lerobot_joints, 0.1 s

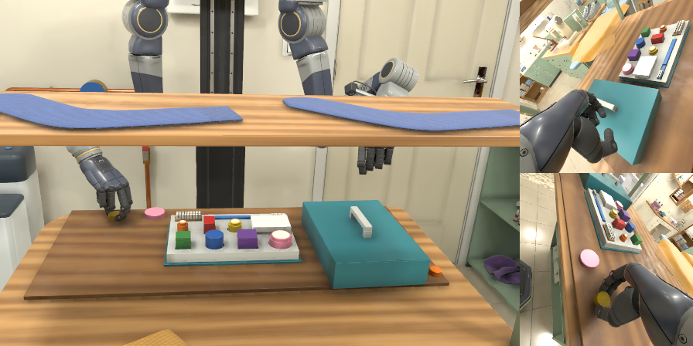R joints 71 2 -38 100 38 -95 -76, 374 -268 24, -1 0 -100, 64 77 -1, 23, tips 16 26 125, 24 64 125, 7 64 125, -10 40 64, -21 39 58. L joints 45 25 -17 101 41 -102 -46, 455 309 151, 0 0 -100, -82 58 0, 11, tips 18 -28 107, 17 -66 108, 6 -44 74, -10 -40 66, -21 -39 60. Torso joints 689. Base. Camera 1468 -67 541, -93 12 -35, 11 99 4
{"right_j1.pos": 70.7, "right_j2.pos": 2.4, "right_j3.pos": -38.4, "right_j4.pos": 100.4, "right_j5.pos": 37.9, "right_j6.pos": -95.1, "right_j7.pos": -76.3, "right_grip.pos": 24, "right_thumb_x.pos": 15.7, "right_thumb_y.pos": 25.6, "right_thumb_z.pos": 124.6, "right_index_x.pos": 24.0, "right_index_y.pos": 64.0, "right_index_z.pos": 125.3, "right_middle_x.pos": 6.6, "right_middle_y.pos": 64.0, "right_middle_z.pos": 124.7, "right_ring_x.pos": -9.8, "right_ring_y.pos": 40.2, "right_ring_z.pos": 63.7, "right_little_x.pos": -21.0, "right_little_y.pos": 39.4, "right_little_z.pos": 57.9, "left_j1.pos": 44.7, "left_j2.pos": 25.3, "left_j3.pos": -16.7, "left_j4.pos": 101.1, "left_j5.pos": 40.7, "left_j6.pos": -102.1, "left_j7.pos": -46.2, "left_grip.pos": 12, "left_thumb_x.pos": 17.7, "left_thumb_y.pos": -28.3, "left_thumb_z.pos": 106.6, "left_index_x.pos": 17.4, "left_index_y.pos": -65.8, "left_index_z.pos": 107.7, "left_middle_x.pos": 6.4, "left_middle_y.pos": -43.6, "left_middle_z.pos": 74.1, "left_ring_x.pos": -9.7, "left_ring_y.pos": -40.3, "left_ring_z.pos": 66.1, "left_little_x.pos": -21.0, "left_little_y.pos": -38.8, "left_little_z.pos": 59.8, "t1.pos": 688.7, "forward.pos": 0.0, "left.pos": 0.0, "turn_left.pos": 0.0}

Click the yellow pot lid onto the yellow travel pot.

{"right_j1.pos": 70.1, "right_j2.pos": 3.0, "right_j3.pos": -38.4, "right_j4.pos": 102.3, "right_j5.pos": 38.7, "right_j6.pos": -96.6, "right_j7.pos": -74.3, "right_grip.pos": 8, "right_thumb_x.pos": 16.8, "right_thumb_y.pos": 42.3, "right_thumb_z.pos": 119.7, "right_index_x.pos": 23.0, "right_index_y.pos": 57.9, "right_index_z.pos": 123.6, "right_middle_x.pos": 5.5, "right_middle_y.pos": 57.9, "right_middle_z.pos": 122.6, "right_ring_x.pos": -9.8, "right_ring_y.pos": 40.2, "right_ring_z.pos": 60.8, "right_little_x.pos": -20.2, "right_little_y.pos": 39.3, "right_little_z.pos": 55.4, "left_j1.pos": 44.7, "left_j2.pos": 25.3, "left_j3.pos": -16.7, "left_j4.pos": 101.2, "left_j5.pos": 40.7, "left_j6.pos": -102.2, "left_j7.pos": -46.2, "left_grip.pos": 12, "left_thumb_x.pos": 17.8, "left_thumb_y.pos": -28.3, "left_thumb_z.pos": 106.6, "left_index_x.pos": 17.2, "left_index_y.pos": -65.4, "left_index_z.pos": 107.6, "left_middle_x.pos": 6.4, "left_middle_y.pos": -43.8, "left_middle_z.pos": 74.1, "left_ring_x.pos": -9.8, "left_ring_y.pos": -40.5, "left_ring_z.pos": 65.4, "left_little_x.pos": -20.7, "left_little_y.pos": -38.7, "left_little_z.pos": 59.7, "t1.pos": 688.7, "forward.pos": 0.1, "left.pos": 0.1, "turn_left.pos": 0.0}
